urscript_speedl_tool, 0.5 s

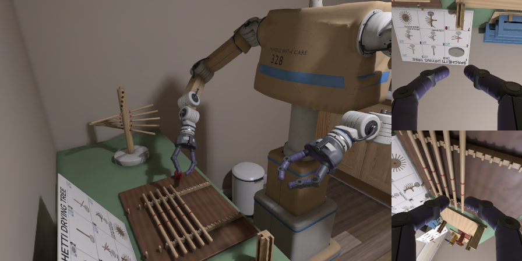R -76 533 852, -12 71 -69, 82 47 33, 18, tips 0 -17 146, 0 17 147. L 206 370 528, -84 44 -33, 41 11 -91, 18, tips 0 17 146, 0 -17 146. Base. Camera 654, -2 39 92, 100 5 0

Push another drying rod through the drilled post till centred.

speedl(in_tool([-0.007, 0.024, 0.114, -0.07, -0.07, -0.15]), a=5) # right
rq_move(218) # right
set_thumb([0.000, 0.000, 0.000]) # right
set_index([0.000, 0.000, 0.000]) # right
speedl(in_tool([0.000, 0.003, 0.001, 0.00, 0.00, 0.00]), a=5) # left
rq_move(218) # left
set_thumb([0.000, 0.000, 0.000]) # left
set_index([0.000, 0.000, 0.000]) # left
set_base([0.000, 0.000, 0.000])
